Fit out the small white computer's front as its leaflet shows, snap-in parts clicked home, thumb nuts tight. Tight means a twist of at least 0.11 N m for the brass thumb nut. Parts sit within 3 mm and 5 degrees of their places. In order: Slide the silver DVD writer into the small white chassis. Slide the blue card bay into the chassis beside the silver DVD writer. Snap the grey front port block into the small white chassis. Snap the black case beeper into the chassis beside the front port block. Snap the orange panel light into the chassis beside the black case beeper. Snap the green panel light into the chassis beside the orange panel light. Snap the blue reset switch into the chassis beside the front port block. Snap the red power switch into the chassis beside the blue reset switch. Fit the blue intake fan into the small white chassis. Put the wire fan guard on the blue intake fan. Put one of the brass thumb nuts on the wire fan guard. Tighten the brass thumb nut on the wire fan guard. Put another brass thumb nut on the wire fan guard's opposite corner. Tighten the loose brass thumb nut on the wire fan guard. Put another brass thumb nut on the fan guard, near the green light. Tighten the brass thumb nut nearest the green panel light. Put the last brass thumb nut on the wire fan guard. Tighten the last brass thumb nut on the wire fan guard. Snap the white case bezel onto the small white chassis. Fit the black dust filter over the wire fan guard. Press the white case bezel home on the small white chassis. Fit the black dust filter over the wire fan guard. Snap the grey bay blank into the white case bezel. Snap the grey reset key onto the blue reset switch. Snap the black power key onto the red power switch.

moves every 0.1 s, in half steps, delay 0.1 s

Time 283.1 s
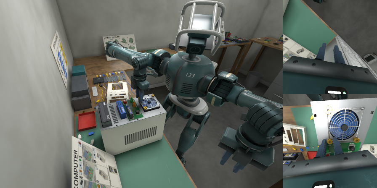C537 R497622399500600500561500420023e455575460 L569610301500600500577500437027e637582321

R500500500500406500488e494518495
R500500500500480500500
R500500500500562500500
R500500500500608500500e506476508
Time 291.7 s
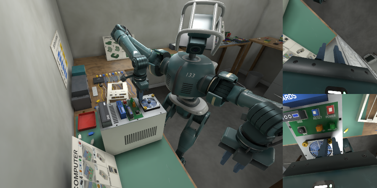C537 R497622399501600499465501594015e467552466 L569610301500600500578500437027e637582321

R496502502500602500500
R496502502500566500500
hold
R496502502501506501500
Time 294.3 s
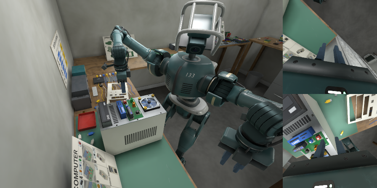C537 R472613408505600501482500598033e463558481 L569610301500600500577500437027e637582321

R403550533506434497500
R402552534506434497500
R402552534506434500500
R401552533506434500500e487530502
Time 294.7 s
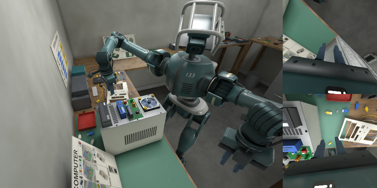C537 R453623415506600507440498580033e458568485 L569610301500600500577500437027e637582321

R401550533507434498500
R399550535506434497500
R399552535506434497500
R398552533504434498500
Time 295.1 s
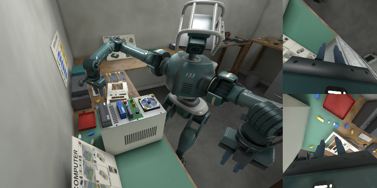C537 R432634422503599513410497544033e455575485 L569610301500600500578500437027e637582321

R399550532506432500500
R401548530506432500500
R406548527506430500500
R416550523504432498500e492524476
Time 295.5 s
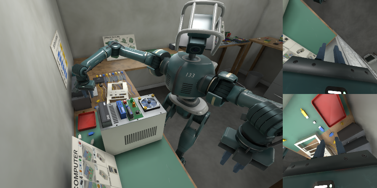C537 R411645430498598518400498498033e453582482 L569610301500600500577500437027e637582321

R428556518504444498500e493526475
R441564513503460500500e493532475
R455584510501478501500e493542475
R469596507e493546472
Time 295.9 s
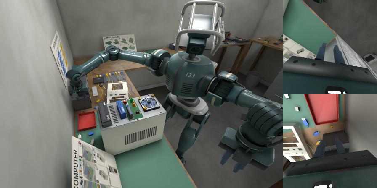C537 R396656435492598519408501460033e451588477 L569610301500600500578500437027e637582321

R485586502
R494564497
R500534497
R501512499
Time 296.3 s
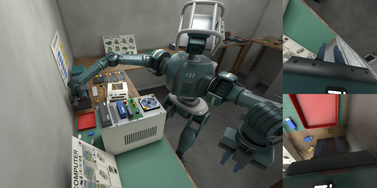C537 R392673436491598519410500457033e450596472 L569610301500600500577500437027e637582321

hold
hold
R501526501
R503550503
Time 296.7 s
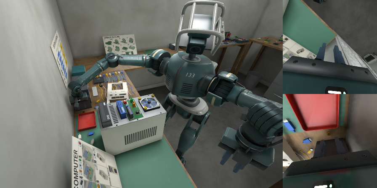C537 R392675436491598519410500457033e450597472 L569610301500600500577500437027e637582321

R503558503
R501544499
R501526499
hold
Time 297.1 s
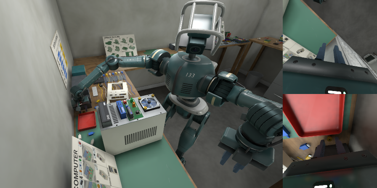C537 R392685436491598519410500457033e450602470 L569610301500600500578500437027e637582321

hold
R500500500500500500475
hold
R500500500
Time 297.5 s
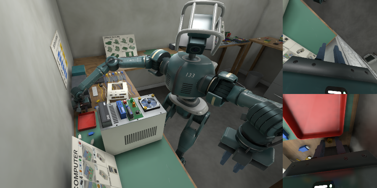C537 R392686436491598519410500457033e450603470 L569610301500600500578500437027e637582321

hold
hold
hold
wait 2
R500472500
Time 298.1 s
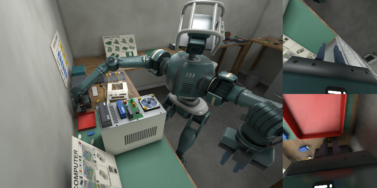C537 R392686436491598519410500457016e450603470 L569610301500600500578500437027e637582321

R503446500500498500500
R511438497500494500500
R525446491500488500500
R546446483500472500500
